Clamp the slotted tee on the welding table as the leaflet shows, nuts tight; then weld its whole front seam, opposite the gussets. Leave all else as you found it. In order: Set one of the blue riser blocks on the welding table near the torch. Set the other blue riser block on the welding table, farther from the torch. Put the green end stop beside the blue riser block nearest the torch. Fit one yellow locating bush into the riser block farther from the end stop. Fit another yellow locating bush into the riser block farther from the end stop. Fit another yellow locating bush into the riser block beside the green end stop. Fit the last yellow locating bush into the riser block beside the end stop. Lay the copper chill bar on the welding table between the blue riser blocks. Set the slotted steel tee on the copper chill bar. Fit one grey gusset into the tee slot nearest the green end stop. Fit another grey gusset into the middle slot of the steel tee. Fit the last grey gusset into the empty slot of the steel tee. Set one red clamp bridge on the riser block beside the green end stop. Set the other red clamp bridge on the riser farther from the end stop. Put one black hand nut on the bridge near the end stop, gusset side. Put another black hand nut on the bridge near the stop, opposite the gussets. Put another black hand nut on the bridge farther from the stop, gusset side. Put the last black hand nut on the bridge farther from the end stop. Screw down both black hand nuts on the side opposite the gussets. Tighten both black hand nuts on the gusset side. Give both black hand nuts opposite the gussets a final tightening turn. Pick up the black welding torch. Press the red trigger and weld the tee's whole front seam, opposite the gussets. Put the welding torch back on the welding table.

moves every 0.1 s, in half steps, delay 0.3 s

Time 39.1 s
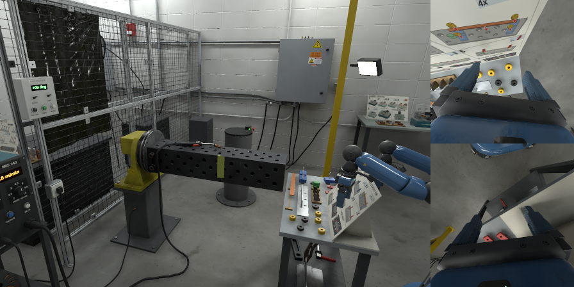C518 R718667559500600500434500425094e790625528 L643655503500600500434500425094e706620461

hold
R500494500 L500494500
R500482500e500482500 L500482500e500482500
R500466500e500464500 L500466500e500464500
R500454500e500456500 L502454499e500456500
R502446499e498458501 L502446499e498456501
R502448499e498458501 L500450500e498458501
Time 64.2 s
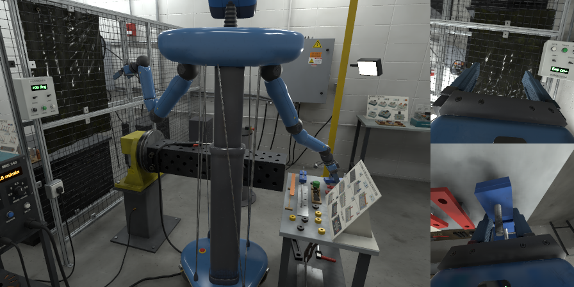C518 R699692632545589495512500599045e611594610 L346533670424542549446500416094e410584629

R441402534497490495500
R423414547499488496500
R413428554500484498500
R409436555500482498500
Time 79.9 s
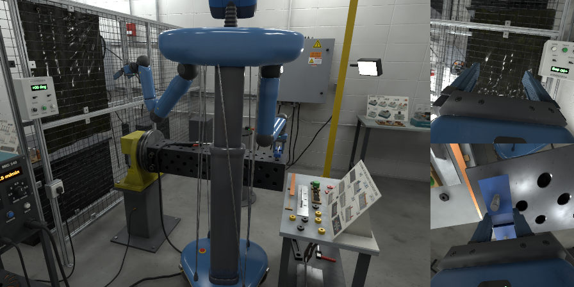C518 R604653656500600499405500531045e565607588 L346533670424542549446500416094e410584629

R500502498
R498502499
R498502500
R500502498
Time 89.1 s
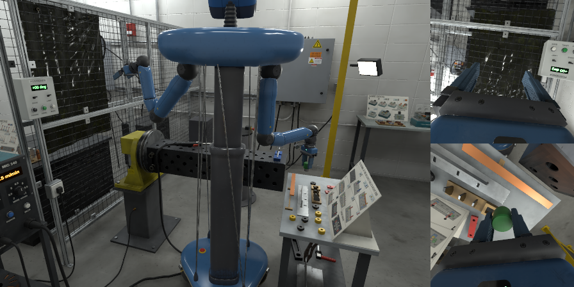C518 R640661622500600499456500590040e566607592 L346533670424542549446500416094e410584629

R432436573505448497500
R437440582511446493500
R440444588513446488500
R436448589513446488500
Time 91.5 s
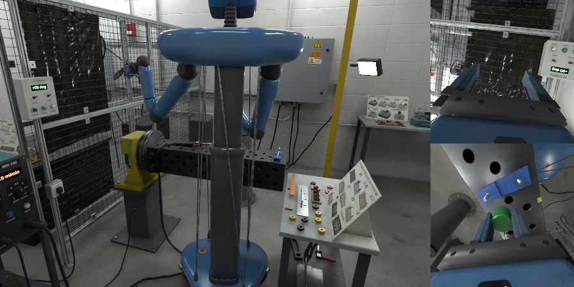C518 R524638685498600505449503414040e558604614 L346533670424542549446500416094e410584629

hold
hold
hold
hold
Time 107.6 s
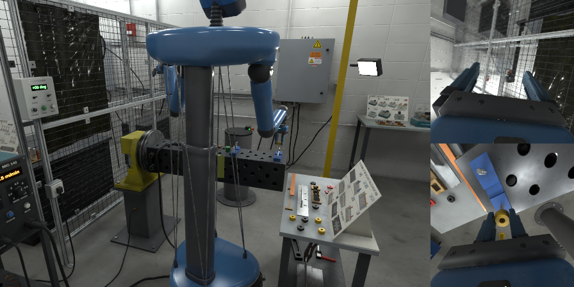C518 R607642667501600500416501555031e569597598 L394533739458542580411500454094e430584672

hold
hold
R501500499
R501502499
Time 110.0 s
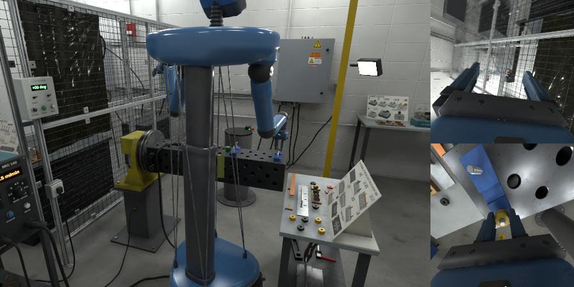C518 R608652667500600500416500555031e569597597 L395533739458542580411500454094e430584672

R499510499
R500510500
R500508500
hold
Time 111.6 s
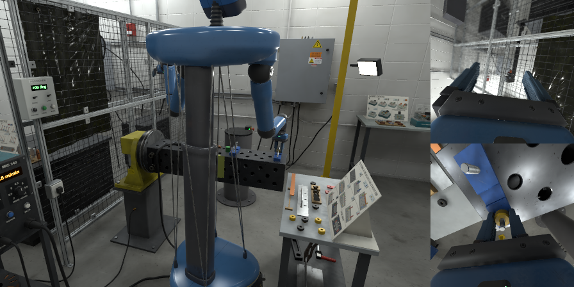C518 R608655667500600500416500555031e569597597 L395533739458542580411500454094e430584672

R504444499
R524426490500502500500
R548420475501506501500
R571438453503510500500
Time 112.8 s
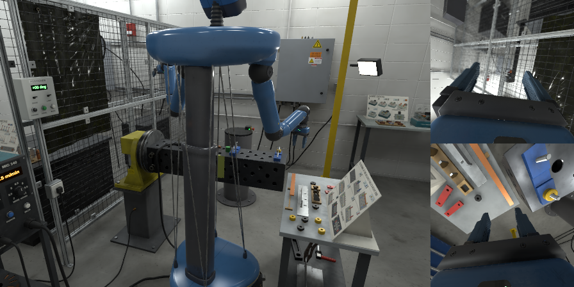C518 R636638643500600505425497566054e578598588 L395533739458542580411500454094e430584672

R541532390504516496500
R534534389504514496500
R524536387501514496500
R517538386501516496500
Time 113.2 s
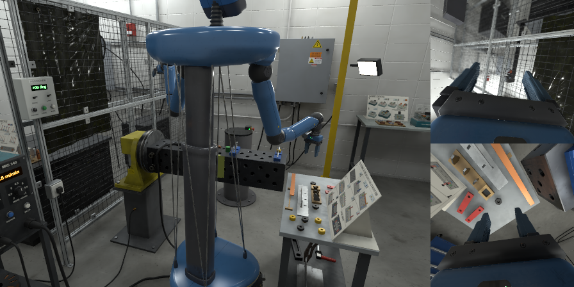C518 R648644620502600508432496574054e578601577 L395533739458542580411500454094e430584672

R512538386503516494500
R503540385502516493500
R496540387500516494500
R488542389500516494500
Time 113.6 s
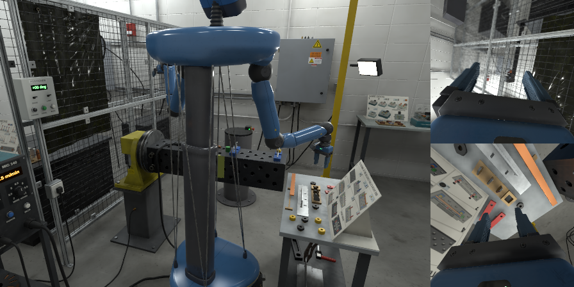C518 R654652595506599511441495581054e574603568 L395533739458542580411500454094e430584672

R479544389502518493500
R469546391500518494500
R462546395499518493500
R455548399499520493500
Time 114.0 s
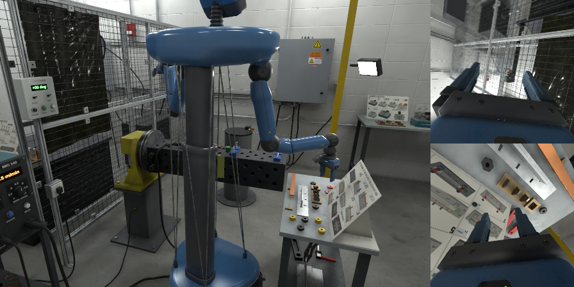C518 R653661570511599512451495587054e567605562 L395533739458542580411500454094e430584672

R445550403497520494500
R441550413497518494500
R439548423497518494500
R447546440496516496500
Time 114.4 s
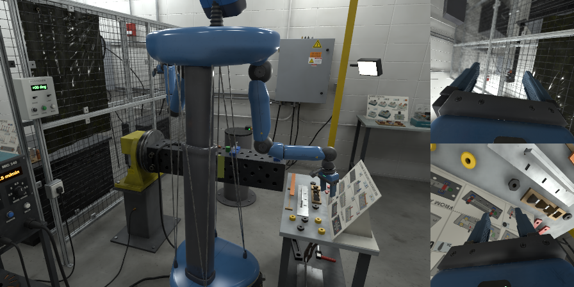C518 R647669549517598511462497592054e557606560 L395533739458542580411500454094e430584672

R460540458497512497500
R476526478
hold
hold
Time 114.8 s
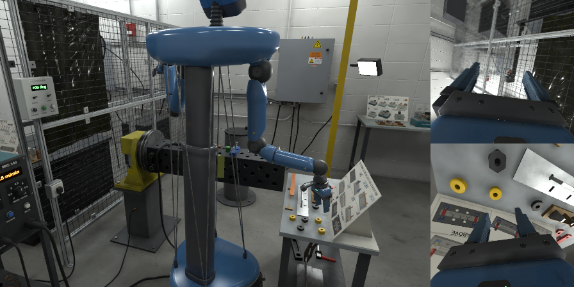C518 R633681529523597506476499597054e550607562 L394533739458542580411500454094e430584672

hold
R499522501499502501500
R497542500
R499546501
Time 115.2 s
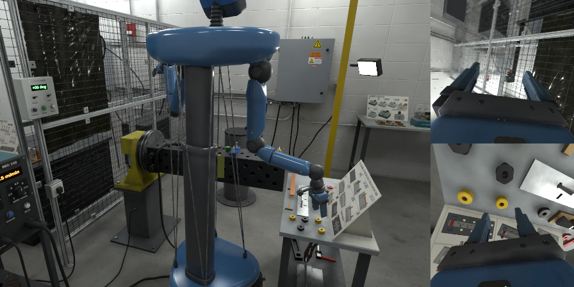C518 R630685527524597505479500598054e549607562 L395533739458542580411500454094e430584672

R500542500
R500534500
R499524499
R499512499
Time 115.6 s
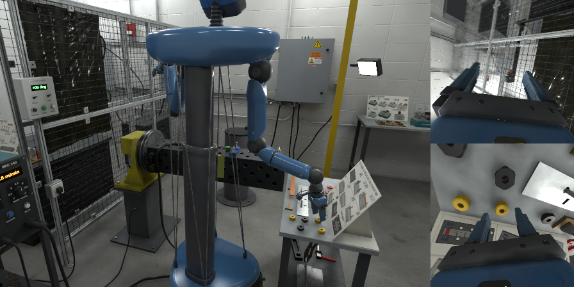C518 R629692527523597505480500598054e551607561 L394533739458542580411500454094e430584672

R500502500
hold
R500500500500500500460
R500500500500500500460
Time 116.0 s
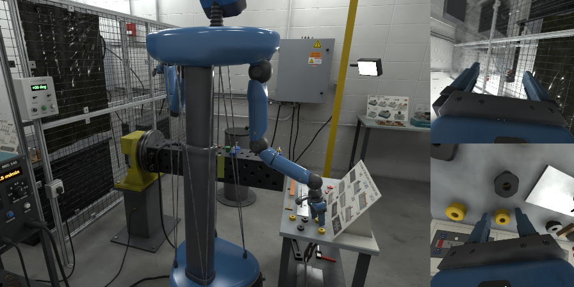C518 R629698527523597505480500598054e553607560 L395533739458542580411500454094e430584672

R500500500500500500460
hold
R500500500500500500460
R500498500500500500469
hold
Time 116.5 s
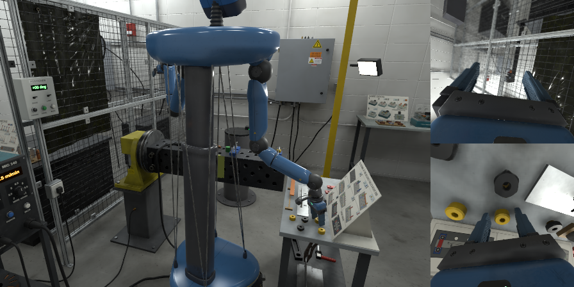C518 R629698527523597505480500598046e553607560 L395533739458542580411500454094e430584672

hold
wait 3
R506472506
R514444517500496500500
R529436544500488500500
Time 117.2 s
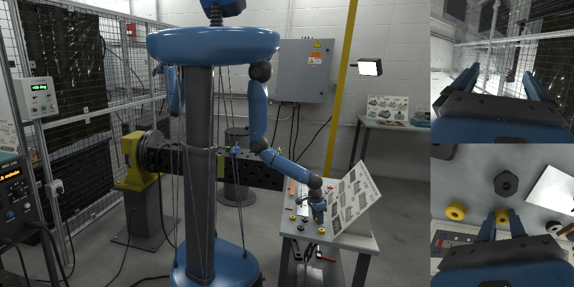C518 R629698527523597505480500598031e553607560 L395533739458542580411500454094e430584672

R544438571500482500500
R547444591501480501500
R544448600501480501500
R537450604501480501500
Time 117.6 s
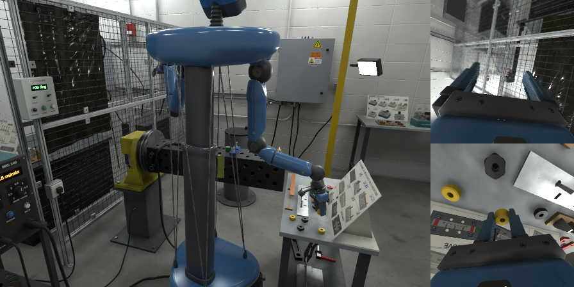C518 R634686534523597505474501597031e550607561 L394533739458542580411500454094e430584672

R528450607501480501500
R520450609500480500500
R510452610500480500500
R500452612503480500500
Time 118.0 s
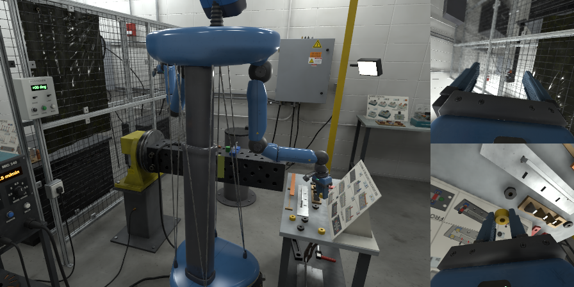C518 R642676553521597508462501592031e552607562 L395533739458542580411500454094e430584672

R494454612503480500500
R486456612501482501500
R479456610501482501500
R469456608500482500500
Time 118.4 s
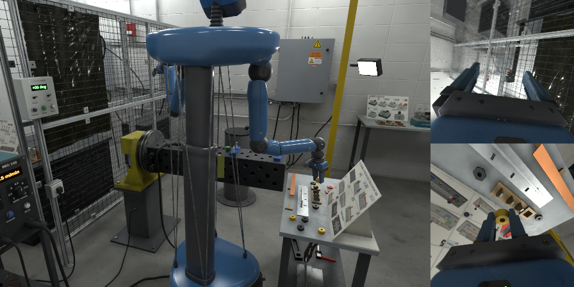C518 R644666577519598511448501586031e553607562 L395533739458542580411500454094e430584672

R462456607501482499500
R452458603503482500500
R443458600501482501500
R438458597501482501500
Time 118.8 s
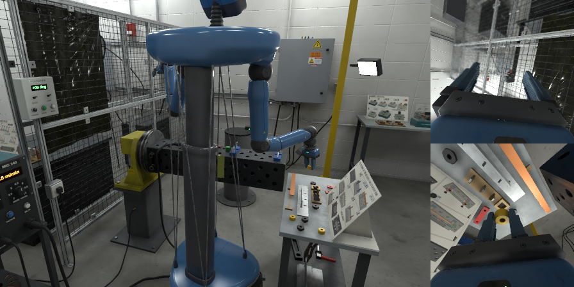C518 R638655604518598513436502577031e555606564 L395533739458542580411500454094e430584672

R432460591503482500500
R425462587503482500500
R418466582501484501500
R415470574501484501500
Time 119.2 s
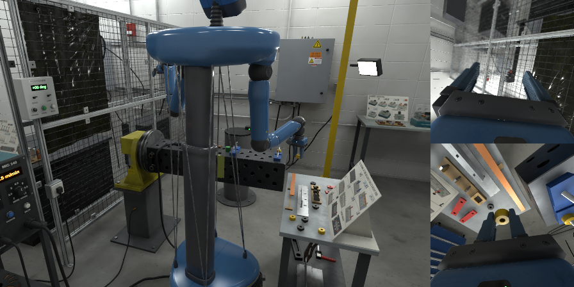C518 R626646625516597516426501568031e556606567 L395533739458542580411500454094e430584672

R420478561503484500500
R441500540503490500500
R464520521501494501500
R486518508
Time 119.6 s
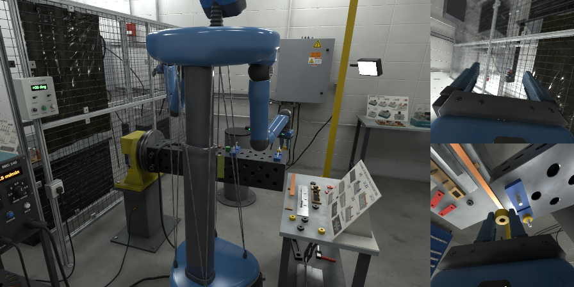C518 R608639642515597518419501558031e555606569 L395533739458542580411500454094e430584672

hold
R500500500
R500500500
hold
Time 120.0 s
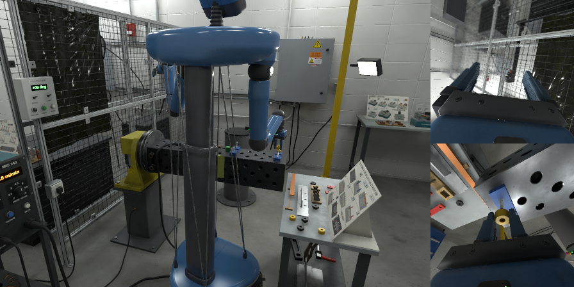C518 R601641646513597520416501555031e554606569 L394533739458542580411500454094e430584672

R497500497
R494502497
R496506499501500501500
R499510499
R500512500
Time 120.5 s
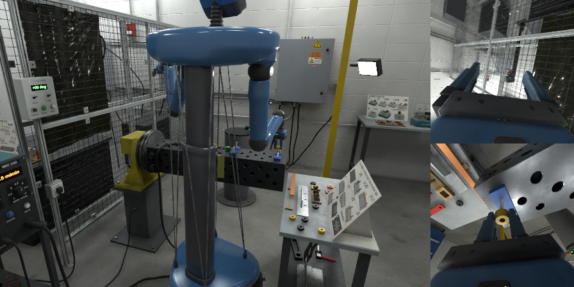C518 R601642646513597520416500555031e553606569 L395533739458542580411500454094e430584672

R500510500
R500510500
R499510499
R499510499
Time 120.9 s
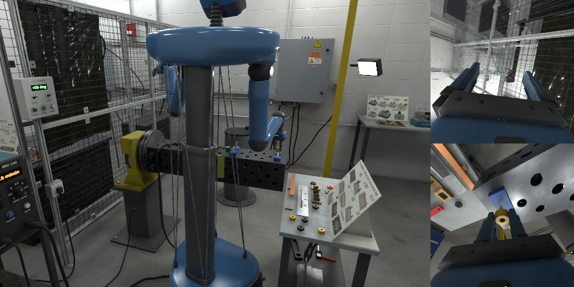C518 R601643646513597520416500555031e553606568 L395533739458542580411500454094e430584672

R500510500
R500510500
R501510499
R500510500
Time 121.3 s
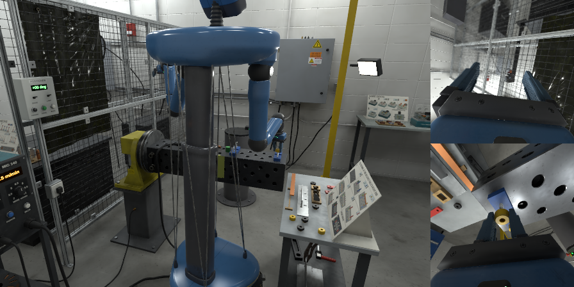C518 R601646646513597520416500555031e553606567 L395533739458542580411500454094e430584672

R500510500
R499510499
R499510499
R500510500
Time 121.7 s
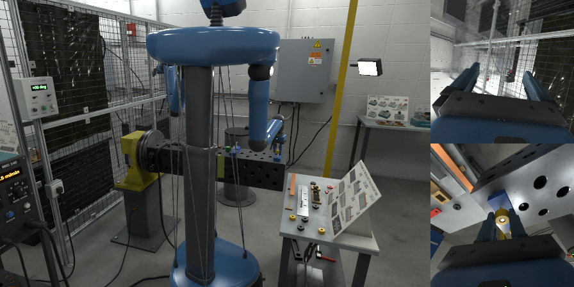C518 R601649646513597520416500555031e552607567 L395533739458542580411500454094e430584672

R500510500
R500510500
R500510500
R500510500
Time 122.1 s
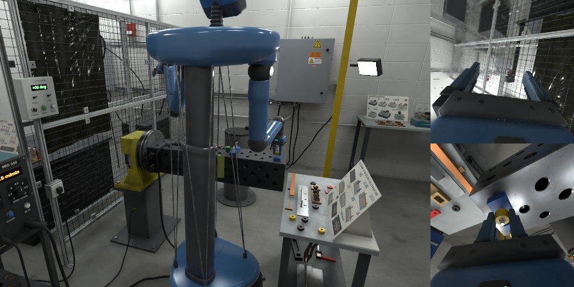C518 R601651646513597520416500555031e552607567 L395533739458542580411500454094e430584672

R500510500
R500510500
hold
hold
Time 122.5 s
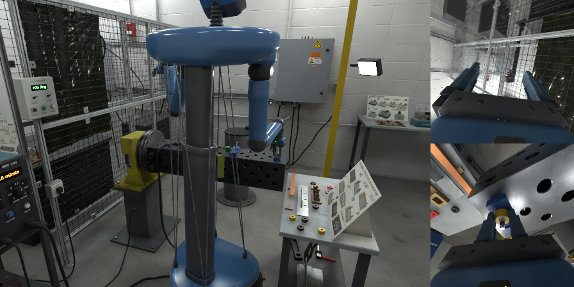C518 R601654646513597520416500555031e552607566 L395533739458542580411500454094e430584672

R500504497500500500500
hold
R500500500
hold
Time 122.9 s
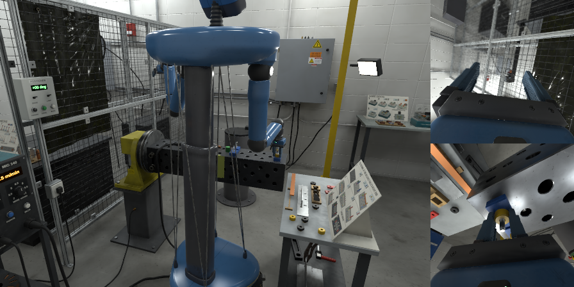C518 R601655646513597520416500555031e552607566 L394533739458542580411500454094e430584672

hold
hold
hold
hold
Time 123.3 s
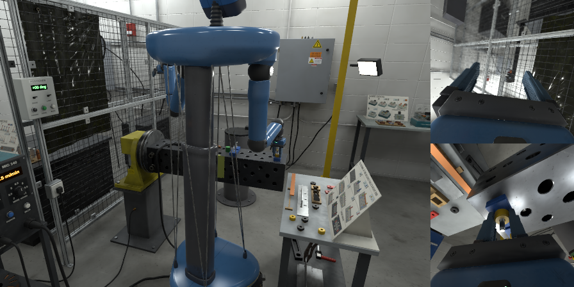C518 R601655646513597520416500555031e552607566 L395533739458542580411500454094e430584672

hold
hold
R500498500500500500513
R500500500
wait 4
R500498500500500500510
R501482499
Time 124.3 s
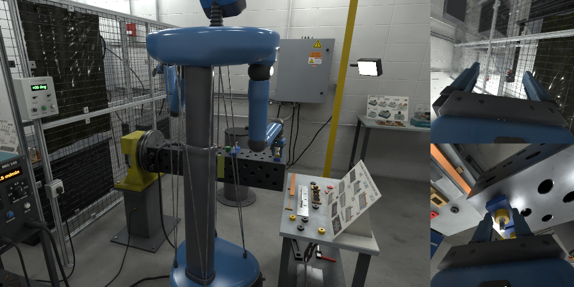C518 R601655646513597520416500555044e552607566 L395533739458542580411500454094e430584672

R501456499
R514432495499506501500
R536416485497514503500
R556428463496522504500
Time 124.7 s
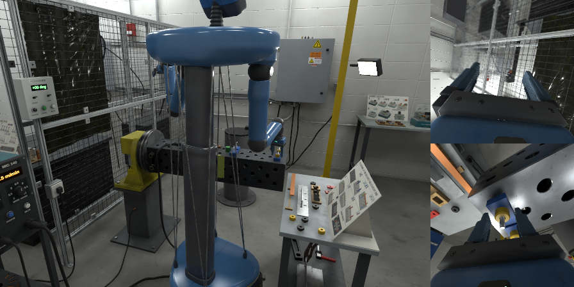C518 R601652646513597520416500555054e552607566 L395533739458542580411500454094e430584672

R570454437494530506500
R573480415494536508500
R571496403493540510500
R562512398493540510500
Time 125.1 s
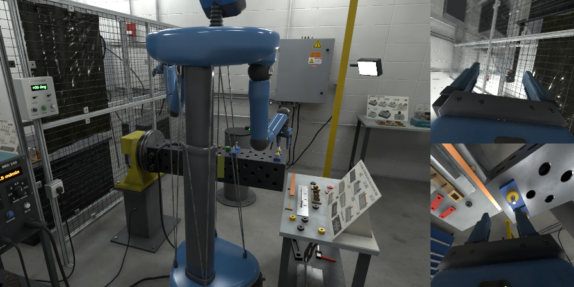C518 R608637642513598518422499563054e555606570 L394533739458542580411500454094e430584672

R554520395494540508500
R544526393494540508500
R537530392493540510500
R529536389494540511500
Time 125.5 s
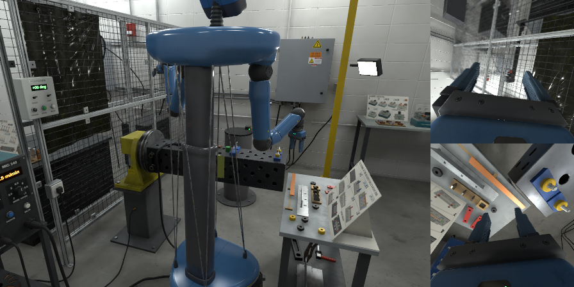C518 R623636622510599510443497582054e559606569 L395533739458542580411500454094e430584672

R519538387496540510500
R509542388497540508500
R499544390497542511500
R489546391497542511500
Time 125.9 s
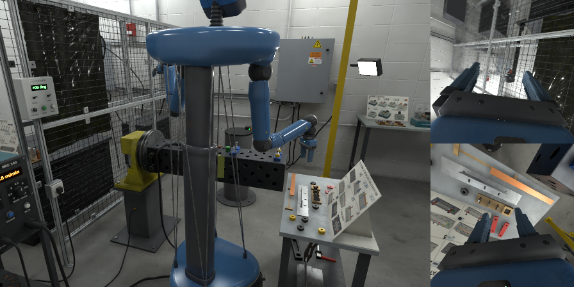C518 R632643596504600504473497596054e558606566 L395533739458542580411500454094e430584672

R479548392498542510500
R470550395500542511500
R462552400500542511500
R452556407500542511500
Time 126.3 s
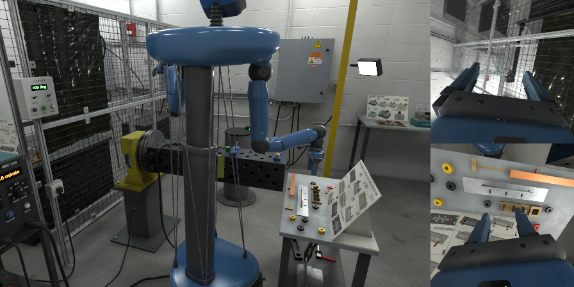C518 R631652572497600503504497600054e555607563 L395533739458542580411500454094e430584672

R443556413500542511500
R436558420501544510500
R428560428503544511500
R426560441503542511500
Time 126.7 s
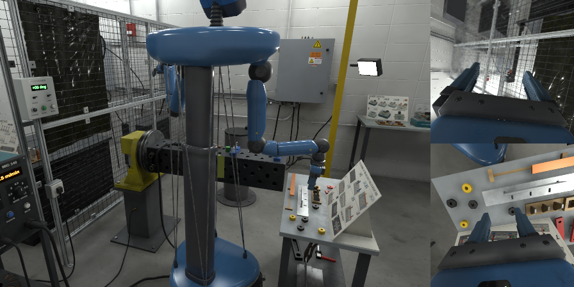C518 R622664551489599507535497594054e550607562 L395533739458542580411500454094e430584672

R424560454504540510500
R434556466503532509500
R449548479501524507500
R468532490500514503500
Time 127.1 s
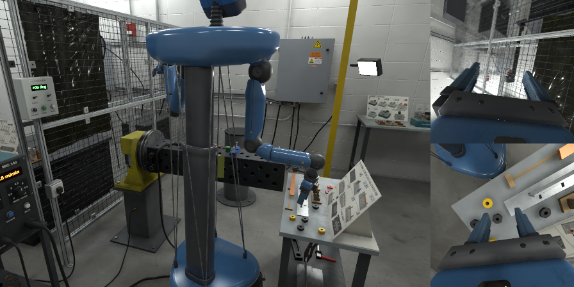C518 R607676537485598514563499578054e546607563 L394533739458542580411500454094e430584672

R486514497
hold
hold
R500504500
